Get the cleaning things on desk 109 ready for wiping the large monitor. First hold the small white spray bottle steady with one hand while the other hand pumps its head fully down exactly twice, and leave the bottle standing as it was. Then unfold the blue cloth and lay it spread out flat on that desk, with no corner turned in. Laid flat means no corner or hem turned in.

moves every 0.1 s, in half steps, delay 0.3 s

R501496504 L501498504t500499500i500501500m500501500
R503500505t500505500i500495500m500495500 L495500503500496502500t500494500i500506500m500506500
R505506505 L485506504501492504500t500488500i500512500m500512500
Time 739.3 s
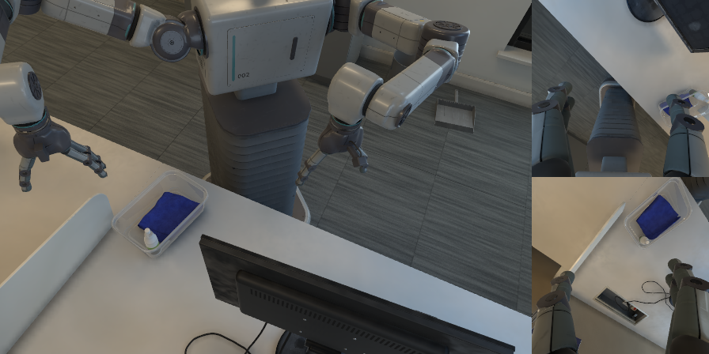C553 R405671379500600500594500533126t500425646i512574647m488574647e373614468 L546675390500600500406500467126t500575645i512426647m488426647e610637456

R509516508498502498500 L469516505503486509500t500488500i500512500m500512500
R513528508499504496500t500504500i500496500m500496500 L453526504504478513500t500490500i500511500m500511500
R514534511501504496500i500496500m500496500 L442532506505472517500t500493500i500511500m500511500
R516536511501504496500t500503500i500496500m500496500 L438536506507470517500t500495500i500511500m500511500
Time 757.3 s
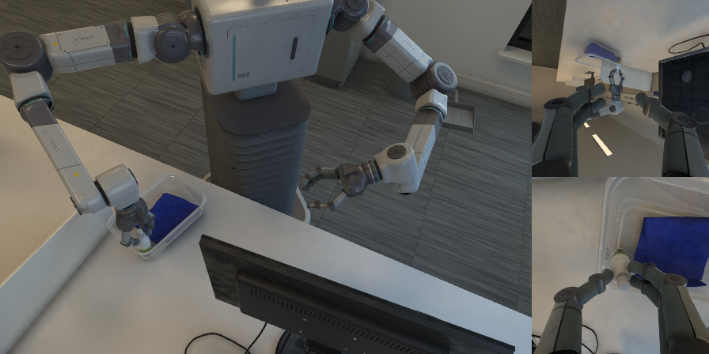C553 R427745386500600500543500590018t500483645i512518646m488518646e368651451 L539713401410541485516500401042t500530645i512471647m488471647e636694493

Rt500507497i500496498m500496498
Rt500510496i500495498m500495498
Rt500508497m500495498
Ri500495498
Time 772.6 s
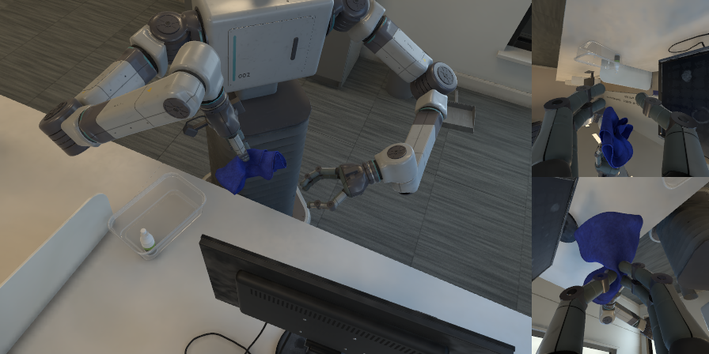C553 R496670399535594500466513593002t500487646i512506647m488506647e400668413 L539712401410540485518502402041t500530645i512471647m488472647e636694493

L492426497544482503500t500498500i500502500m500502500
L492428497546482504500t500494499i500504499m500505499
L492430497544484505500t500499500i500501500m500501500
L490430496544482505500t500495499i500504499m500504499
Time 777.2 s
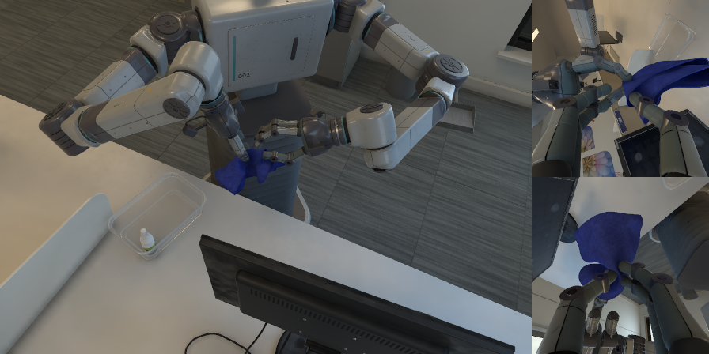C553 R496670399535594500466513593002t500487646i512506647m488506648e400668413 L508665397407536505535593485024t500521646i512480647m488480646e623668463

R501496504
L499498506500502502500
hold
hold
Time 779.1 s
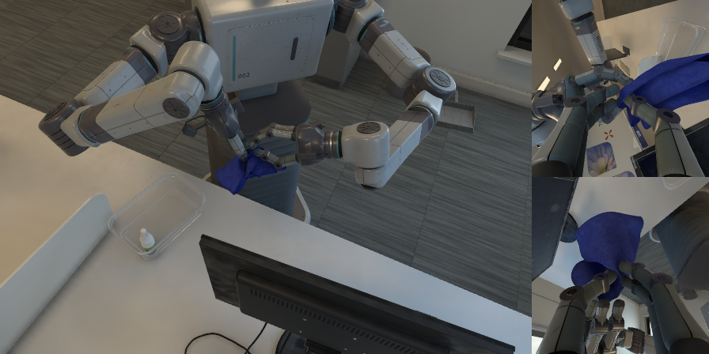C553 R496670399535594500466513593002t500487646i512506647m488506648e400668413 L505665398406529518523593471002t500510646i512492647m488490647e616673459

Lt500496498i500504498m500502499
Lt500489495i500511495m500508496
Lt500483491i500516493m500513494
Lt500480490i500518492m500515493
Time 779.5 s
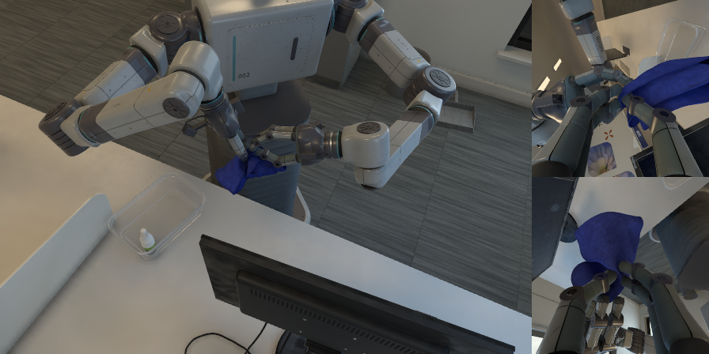C553 R496670399535594500466513593002t500487646i512506647m488506648e400668413 L505665398406529518523593471000t500509647i512494649m488495648e616673459

Lt500480490
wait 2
Rt500508497i500494497m500494497
Rt500501498i500503499m500502499
Rt500491499i500514499m500514499
Rt500487499i500519499m500519499
Rt500486500i500518500m500519499
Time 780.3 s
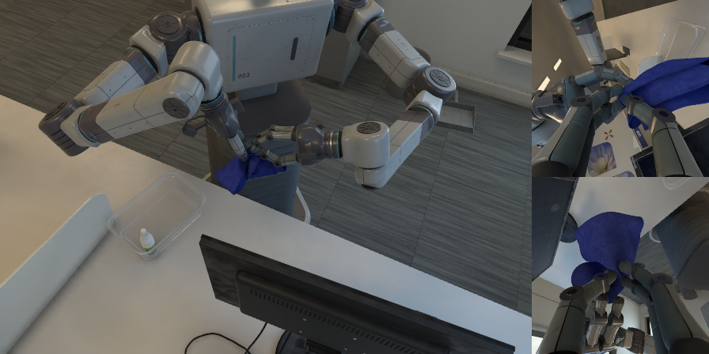C553 R496670399535594500466513593002t500487646i512506647m488506648e400668413 L505665398406529518523593471000t500508647i512495648m488498646e616673459

Rt500492500i500510500m500511500
Rm500504500
hold
hold
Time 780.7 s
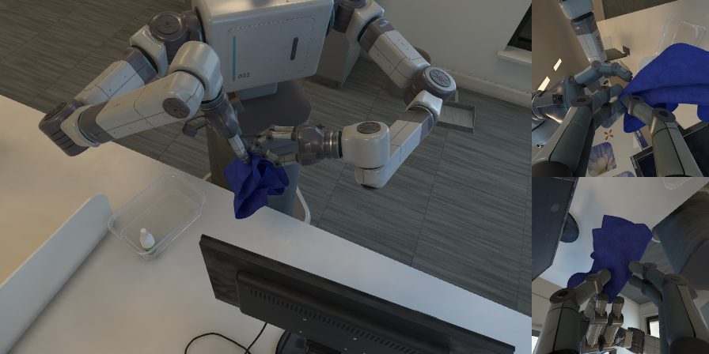C553 R496670399535594500466513593033t500474645i512524647m488524646e400668413 L505665398406529518523593471000t500508647i512495648m488498646e616673459

Rt500501500
hold
hold
hold
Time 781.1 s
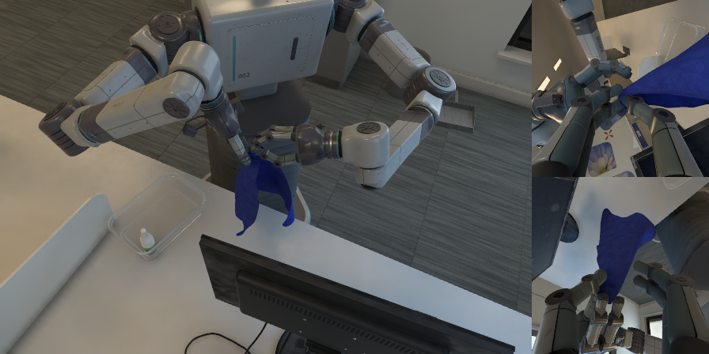C553 R496670399535594500466513593037t500472645i512526646m488526646e400668413 L505665398406529518523593471000t500508646i512495648m488498646e616673459

hold
R498494502
R490486500e493488503 L504498503
R482476499e485478508 L506496501501496496500
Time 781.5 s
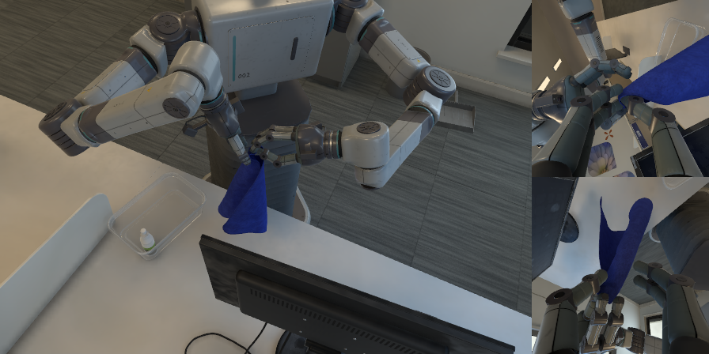C553 R496670399535594500466513593036t500473645i512526646m488526646e400668413 L505665398406529518523593471000t500508646i512495648m488498646e616673459

R474468498e480474511 L512494500504490490500
R468470497501502496500e475482518 L518492499508486487500
R462486496502506490500 L525492496511482484500
R462510496503510482500 L530490493512478480500
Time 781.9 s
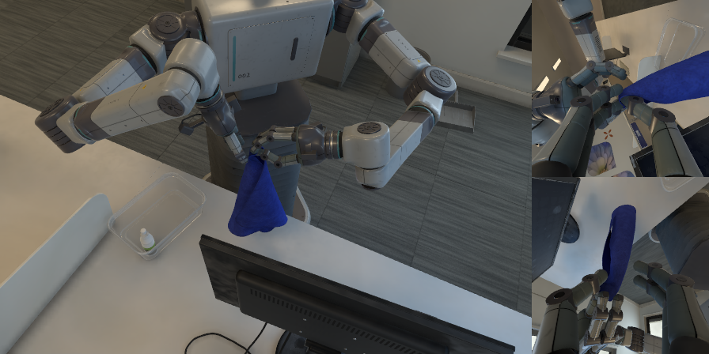C553 R494668398535594500466513593036t500473645i512526646m488526646e397665414 L506666397406530517524593472000t500508646i512495648m488498646e617673459

R459536493507516473500 L529492495514476478500
R459552493508520467500 L529490495516474476500
R462556496506520466500 L527494494515474474500
R468556499505518468500 L527494494515472474500
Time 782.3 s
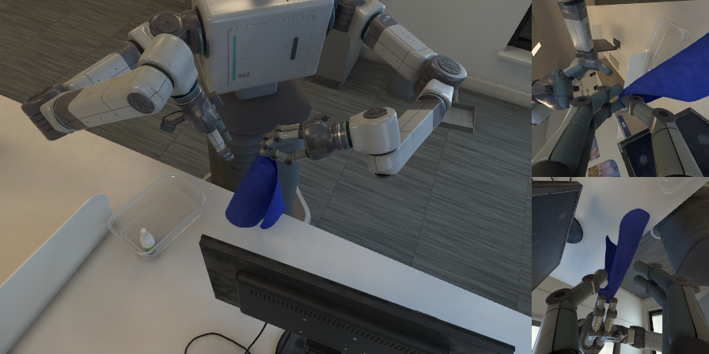C553 R486666397541591499471514595036t500473645i512526646m488526646e387664422 L510665396409540507539591483000t500508646i512495648m488498646e622665462

R478562496507518469500 L532494493517470472500
R489572494508520467500 L532496491519466471500
R505580495506518466500 L530498489519466469500
R521590497505518468500 L530498489522464467500
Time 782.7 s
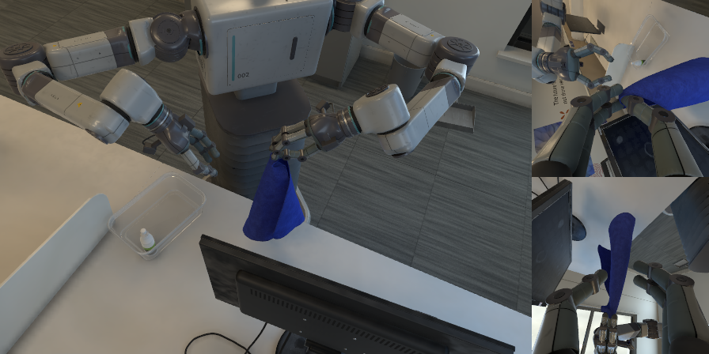C553 R477680395564577496490513599036t500473645i512526646m488526646e366647457 L517664393419559494559581506000t500508646i512495648m488499646e626649466

R532592501505516470500 L528496491522464467500
R538592504505514470500 L530496493520466467500
R538588504505514472500 L530496491520466467500e462434496
R534580504504512476500 L530498491520464467500e455438492
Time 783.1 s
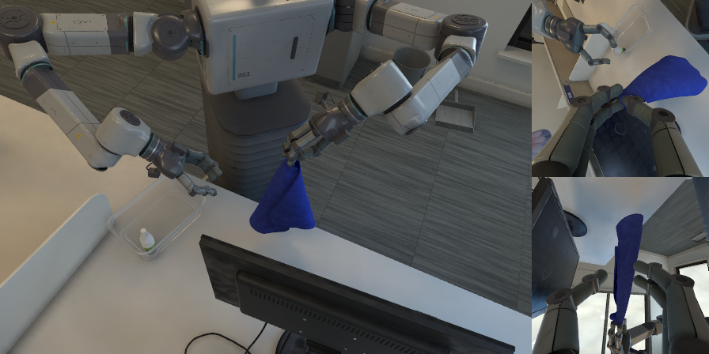C553 R480698394580560490506508599036t500473645i512526646m488526646e365645461 L524665390438577485570562534000t500508646i512495648m488499646e623634466

R528562505503510482500 L530496491520464467500e451444492
R518540503502508488500 L528498491519466469500e443448488
R508518503 L526500492519468471500e432436495
L524498492517470472500e416418506
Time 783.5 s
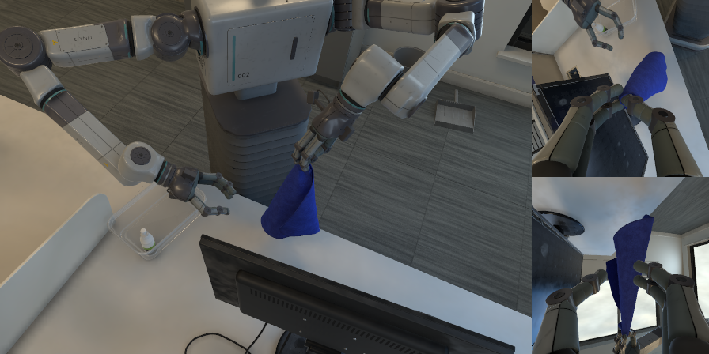C553 R487715394588545485515502599036t500473645i512526646m488526646e365654457 L530665388460590485571541558000t500508646i512496648m488499646e617623466

R501496504500500500500 L523496494514474476500e415426510
L519496493512480480500e424448505
L517498495509484485500e439470500
L515498496506486489500e450480498
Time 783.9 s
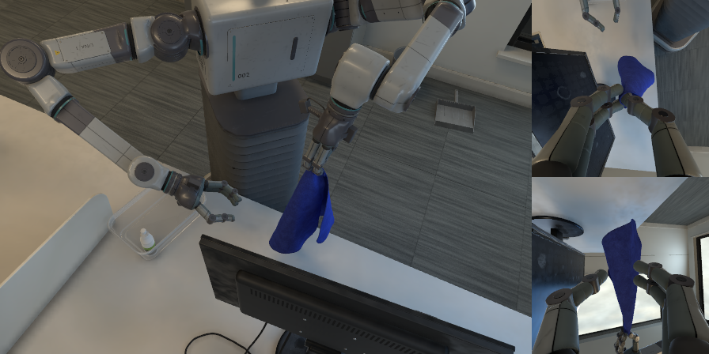C553 R489721394590541483519500598036t500473645i512526646m488526646e366657455 L536666385484598492560516578000t500508646i512496648m488499646e603609466

L513498498506490491500e462490496
R502496502 L506494501503494494500e474494496
hold
L503498505
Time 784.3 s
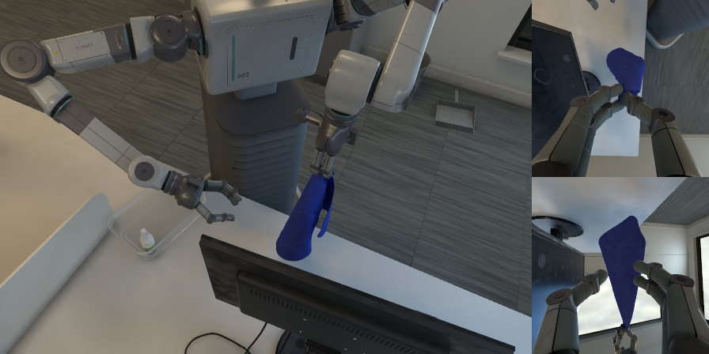C553 R489721394590541483518500598036t500473645i512526646m488526646e366657455 L540666384497600498550503587000t500508646i512496648m488500646e589600467

hold
hold
hold
hold
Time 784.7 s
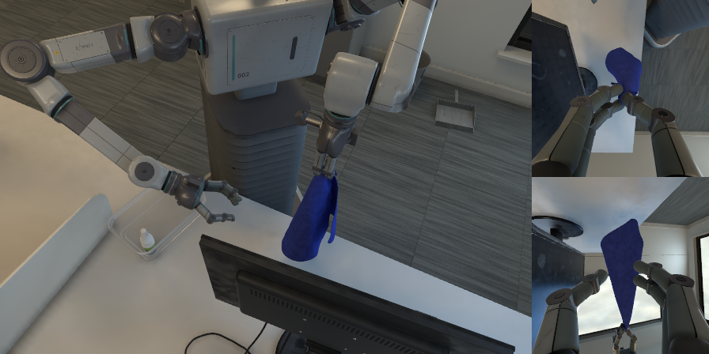C553 R489721394590541483518500598036t500473645i512526646m488526646e366657454 L541665383500600500547500588000t500508646i512496648m488500646e587598467

hold
hold
hold
hold
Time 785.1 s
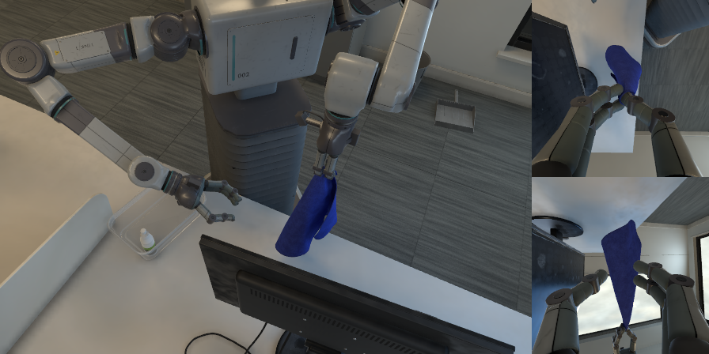C553 R489721394590541483518500598036t500473645i512526646m488526646e366657455 L541665383500600500548500588000t500508646i512496648m488500646e587598467

hold
hold
hold
hold
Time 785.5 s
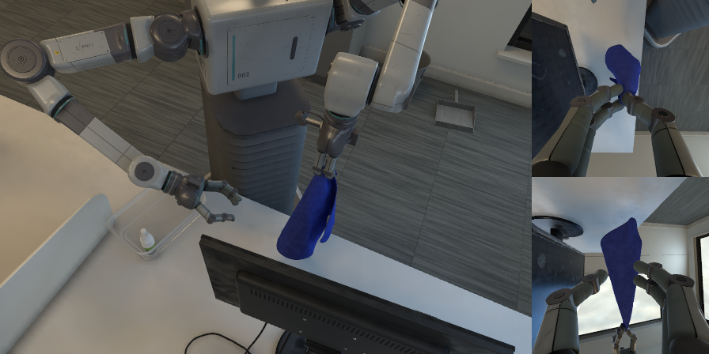C553 R489721394590541483518500598036t500473645i512526646m488526646e366657455 L541665383500600500548500588000t500508646i512496648m488500646e587598467

hold
hold
hold
hold
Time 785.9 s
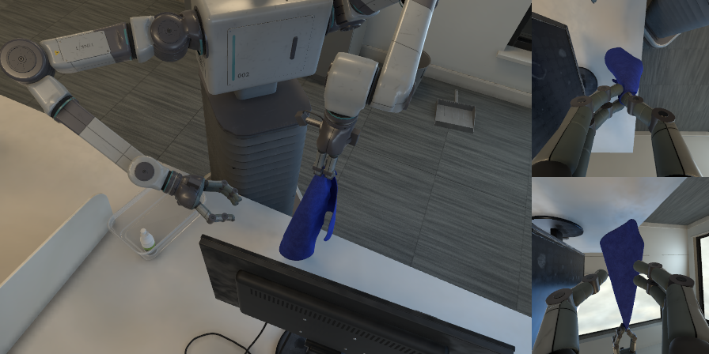C553 R489721394590541483518500598036t500473645i512526646m488526646e366657455 L541665383500600500548500588000t500508646i512496648m488500646e587598467

hold
hold
hold
hold
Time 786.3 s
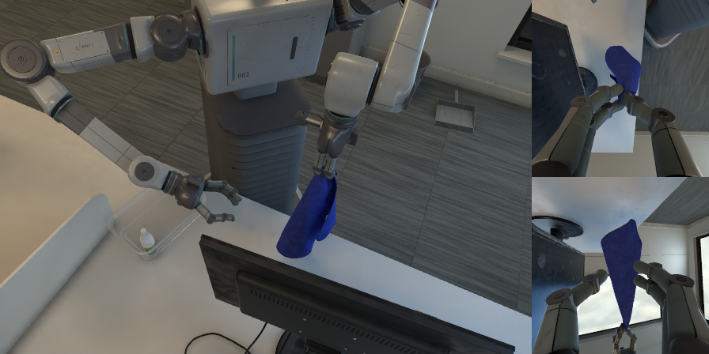C553 R489721394590541483518500598036t500473645i512526646m488526646e366657455 L541665383500600500548500588000t500508646i512496648m488500646e587598467

hold
hold
hold
hold
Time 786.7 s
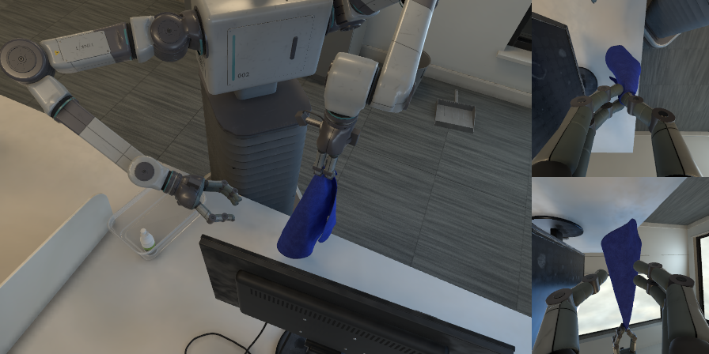C553 R489721394590541483518500598036t500473645i512526646m488526646e366657455 L541665383500600500548500588000t500508646i512496648m488500646e587598467

hold
hold
hold
hold
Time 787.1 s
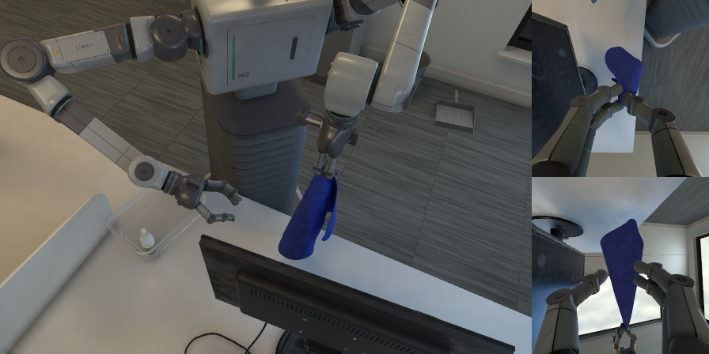C553 R489721394590541483518500598036t500473645i512526646m488526646e366657455 L541665383500600500548500588000t500508646i512496648m488500646e587598467

hold
hold
hold
hold
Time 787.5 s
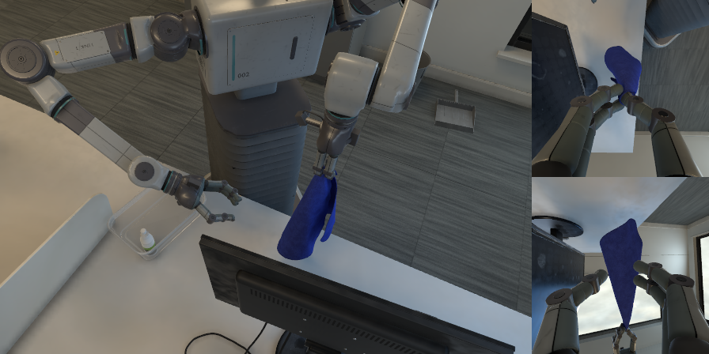C553 R489721394590541483518500598036t500473645i512526646m488526646e366657455 L541665383500600500548500588000t500508646i512496648m488500646e587598467

hold
hold
hold
hold
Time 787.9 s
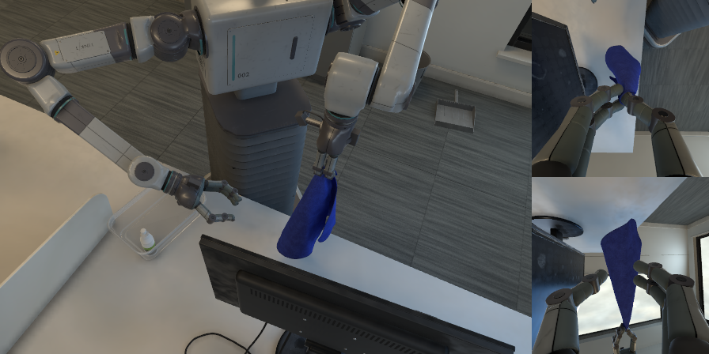C553 R489721394590541483518500598036t500473645i512526646m488526646e366657455 L541665383500600500548500588000t500508646i512496648m488500646e587598467

hold
hold
hold
hold
